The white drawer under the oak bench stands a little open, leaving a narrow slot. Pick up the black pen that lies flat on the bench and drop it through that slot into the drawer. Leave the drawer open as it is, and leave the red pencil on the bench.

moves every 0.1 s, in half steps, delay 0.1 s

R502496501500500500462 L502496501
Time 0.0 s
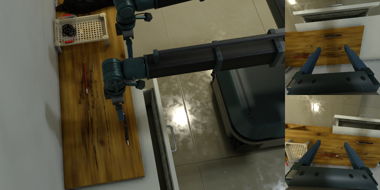C562 R477781452500600499516500401080e502718458 L471781384500600500517500401080e496718389

R501496489496492500500 L512496495499498502500
R499496475491482500500 L528496485496496507500
R497494456487470500500 L545494473495494511500
R495494442482460500500 L559494467493492514500
R494492435478454500500 L565494463493490514500
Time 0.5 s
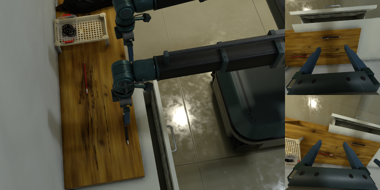C562 R476780445500600492531493405066e501718457 L477780380495600497520498402080e503718388

R496490436477454502500 L568492462492488516500
R496488436478454505500 L566490461492488516500
R497486434477454506500 L568490462492490516500
R495484433476454508500 L566488461494490517500
R496482436475456510500 L568488462494490517500
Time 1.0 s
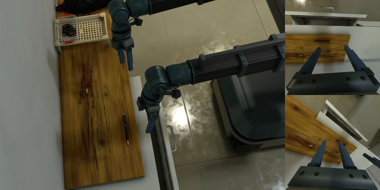C562 R475778428504596474567478429042e497718452 L494779370481598489530495405080e528718384

R496480436474456512500 L568486462494490517500
R496478436475458514500 L565486463494490517500
R496476436474458516500 L566484461494490517500
R496474436474458516500 L568484462495490515500
R496472436473458518500 L568482462495490515500
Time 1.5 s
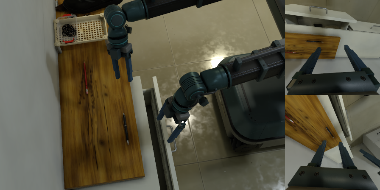C562 R473774411507589455591476466042e494718447 L512776360468593482539496408080e553718381

R496472436474460521500 L566482461496490518500
R495470437473462523500 L565480463496490518500
R495468437473462523500 L565480463496492518500
R496470445476466522500 L559480467495492515500
R499474453480472519500 L549482473496492513500
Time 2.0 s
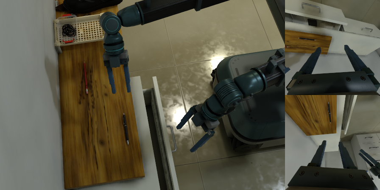C562 R472767394510578438600491505042e490718441 L529772350456586476547499412080e577718377

R499482470487482514500 L531488482
R500490487 L515494492
R501494498
hold
hold
hold
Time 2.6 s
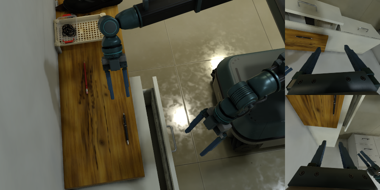C562 R471764389511574434599500516042e488718438 L534770347453584473549500413080e586718377

L501496503499500502500
hold
hold
R502496501
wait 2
R502498501 L502500501
R502506501e500510500 L502506501e500510500
R502516501e500520500 L502516501e500520500
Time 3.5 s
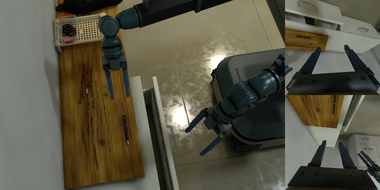C562 R471765389511574434599500516042e489718438 L534771347452584473549500413080e586718377

R502526501e500530500 L502528501e500530500
R502536501e500538500 L502538501e498538499
R500544500e499544497 L502546501e496544498
R500552500e500546496 L500554500e494546495
R502554501e501546494 L500556500e492546494
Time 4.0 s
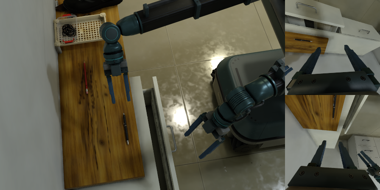C562 R471774389511574434599500516042e489726438 L535780347453584473549500413080e586726377

R501552503e502546496 L500554500e495546497
R501550503e500546500 L502550501e498546499
R500550500e501546498 L502552501e498546499
R502550501e501546498 L502552501e498546499
R502548501e500546500 L500550500e498546499
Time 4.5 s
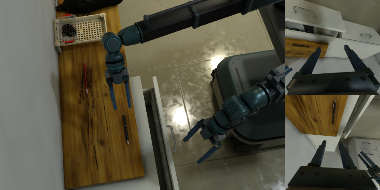C562 R471787389510575435599500516042e489739438 L534793347454585474549500413080e585739376

R501548503e500546500 L502550501e498546499
R500548500e500546500 L502550501e498546499
R500550500e499546497 L502552501e496546498
R500548500e500546500 L500552500e496546498
R502550501e500546500 L500552500e496546498
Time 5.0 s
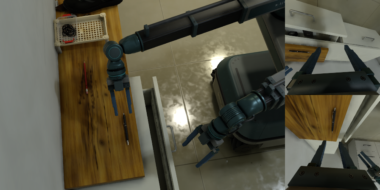C562 R471801389510575435599500516042e489754438 L535807347454585474549500413080e585754376

R502550501e500546500 L499552502e496546498
R502548501e500546500 L501552503e498546499
R500548500e500546500 L502552501e498546499
R499548502e500546500 L502550501e500546500
R502548501e500546500 L500550500e500546500
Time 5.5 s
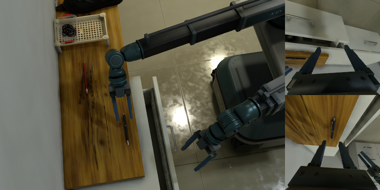C562 R471812389510575435599500516042e489764438 L535818347454585474549500413080e585764376

R502544501e501546503 L500546500e502546501
R502536501e499544506 L500538500e505544503
R499524502e499532506 L502526501e505532503
R500510500e499516502 L502512501e502516501
hold
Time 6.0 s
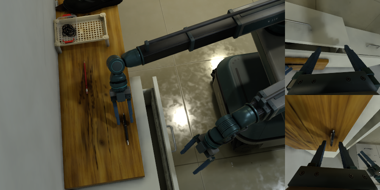C562 R471822389511574434599500516042e489775439 L534828347452584473549500413080e586775377

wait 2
R502496501
hold
R502500496502500501500
R503506486506502501500
R503510479510502503500
R504512478510502503500
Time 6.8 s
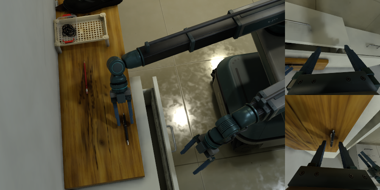C562 R472823388510575435599500515042e489775436 L534828347452584473549500413080e586775377

R504510482510502503486
R504508487508502502500
R501504494506500501500
hold
R503500499501500498470
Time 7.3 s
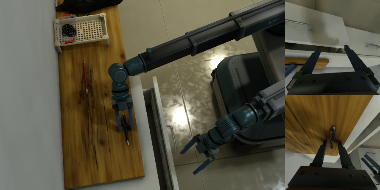C562 R472826384508580441599501514030e490775430 L534828347452584473549500413080e586775377

hold
hold
hold
R506496496498498499500
R508486497492498498500
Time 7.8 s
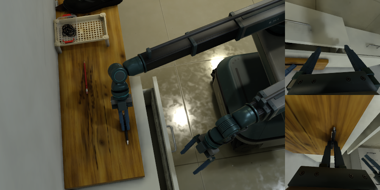C562 R472826384507580441599501513009e490775430 L535828347452584473549500413080e586775377

R513476500484498497500
R520466505479500497500
R522468504481500497500
hold
hold
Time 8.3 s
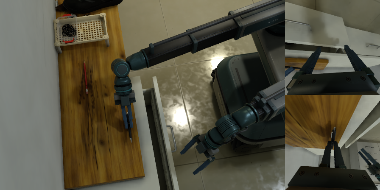C562 R476820384510571431599500514009e493775435 L535828347452584473549500413080e586775377

hold
hold
hold
R502496501
R502494501498500499500
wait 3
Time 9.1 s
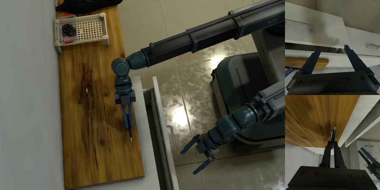C562 R476820384510571430599500514009e493775436 L534828347452584473549500413080e586775377

R518500504500502513500
R537504507502504528500
R556508509507504539500
R564510511513504546500
R570508512516506550500
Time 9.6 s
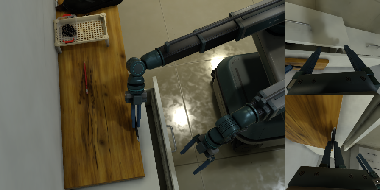C562 R484822385494574433597520513009e507775437 L534828347452584473549500413080e586775377

R570506512521504548500
R565518512531502537500
R557530510541500525500
R541534507542500510500
R524532505537500498500
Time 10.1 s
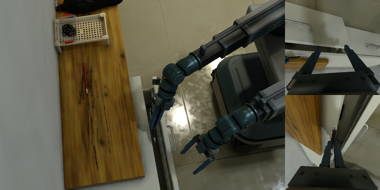C562 R501827388467582454586546521009e541775432 L534828347452584473549500413080e586775377

R511526505527500491500
R504516502518498491500
R502506501
R502500501502500496500
hold
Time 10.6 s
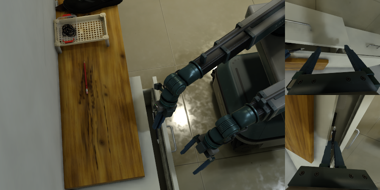C562 R503832388472591469588537529009e541775422 L534828347452584473549500413080e586775377

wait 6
R500496500500500500517
hold
hold
hold
hold
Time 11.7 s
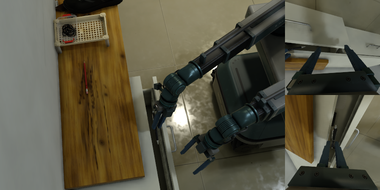C562 R503832388472591469588537529026e541775422 L534828347452584473549500413080e586775377

hold
R503492504496500505515
R508480506488500512500
R524468519480500519540
R545462535477500520500
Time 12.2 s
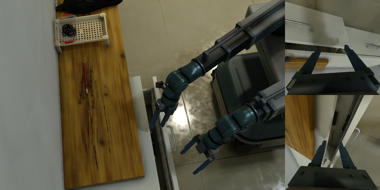C562 R504830389468587464586543526047e543775425 L534828347452584473549500413080e586775377

R562464551480500519500
R573470560484500514500
R572480558489500508500
R563490549
R542496532
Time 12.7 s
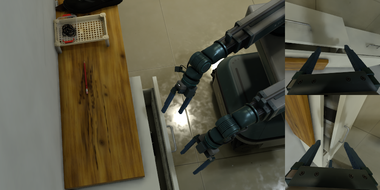C562 R520823402457577452580557519080e566775445 L535828347452584473549500413080e586775377

R519498516
hold
R500498500
hold
hold
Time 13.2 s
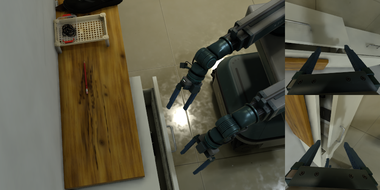C562 R524823405457576452580557519080e572775449 L535828347452584473549500413080e586775377

hold
hold
hold
hold
hold
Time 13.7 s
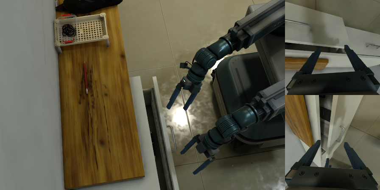C562 R524823405457577452580557519080e572775449 L535828347452584473549500413080e586775377

done
